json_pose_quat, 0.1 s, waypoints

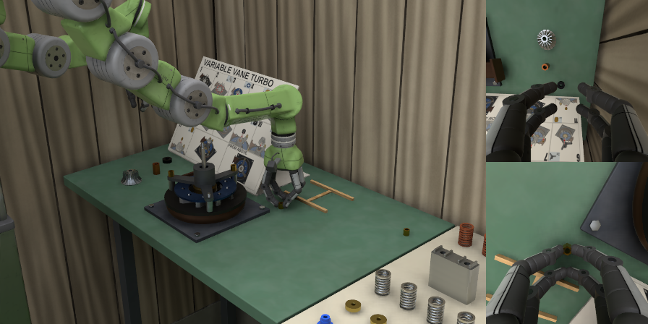R 595 -158 17, 0 0 -100, -49 87 0, 7, tips 18 -10 146, 18 12 146, -18 4 143, -18 -6 143. L 480 296 185, 0 0 -100, -2 100 0, 29, tips 19 23 147, 18 -22 147, -18 -23 146, -18 23 147. Base. Camera -410 -1287 773, 56 72 -40, 78 -62 -3
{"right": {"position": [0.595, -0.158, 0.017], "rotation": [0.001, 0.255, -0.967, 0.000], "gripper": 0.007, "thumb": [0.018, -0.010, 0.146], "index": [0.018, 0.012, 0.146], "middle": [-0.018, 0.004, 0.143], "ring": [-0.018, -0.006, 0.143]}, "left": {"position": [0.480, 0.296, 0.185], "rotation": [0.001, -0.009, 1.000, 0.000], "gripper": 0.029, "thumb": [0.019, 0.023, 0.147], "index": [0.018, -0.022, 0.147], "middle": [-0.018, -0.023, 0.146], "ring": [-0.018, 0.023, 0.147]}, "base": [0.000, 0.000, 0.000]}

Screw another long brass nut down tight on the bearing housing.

{"right": {"rotation": [-0.001, 0.252, -0.968, 0.001], "gripper": 0.000, "thumb": [0.018, 0.010, 0.136], "index": [0.018, -0.017, 0.130], "middle": [-0.018, -0.016, 0.131], "ring": [-0.018, 0.015, 0.132]}, "left": {"position": [0.481, 0.296, 0.185], "rotation": [0.000, -0.010, 1.000, -0.002], "index": [0.018, -0.023, 0.147], "ring": [-0.018, 0.023, 0.146]}}
